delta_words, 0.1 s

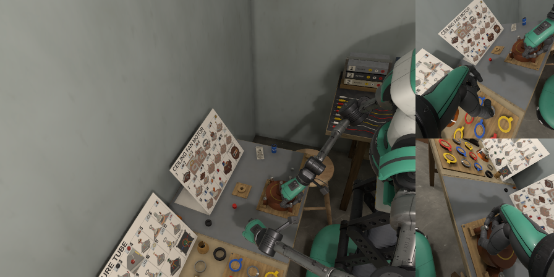R 200 1177 746, 1 100 0, -95 1 -32, 4, tips 18 33 106, 18 61 108, 6 43 64, -9 40 58, -22 40 52. L 55 1047 540, 16 98 8, 52 -1 -85, 31, tips 16 -15 107, 16 -78 108, 6 -44 75, -10 -40 66, -22 -39 59. Base. Camera 1235, -9 70 71, 99 13 0

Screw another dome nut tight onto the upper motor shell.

R left 1 near 1 tipnear 1 ccw 26 close 1t500501500i500500500m500500501r500500500l500500500 L right 0 open 1t500500501i500500501m499500500r500500500l500500500 B500500500
